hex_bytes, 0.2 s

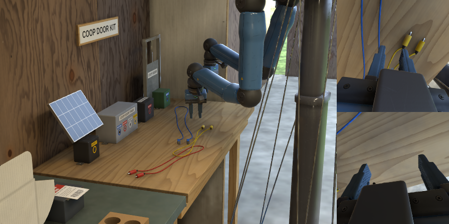R 211 610 2619, 0 100 0, 52 0 86, 94. L 119 657 2284, 2 97 26, 100 -3 3, 30. Base. Camera 732, 0 27 96, 100 1 0

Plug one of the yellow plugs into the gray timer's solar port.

8008008008008008000008649128F07AD8689E3AF9800800800
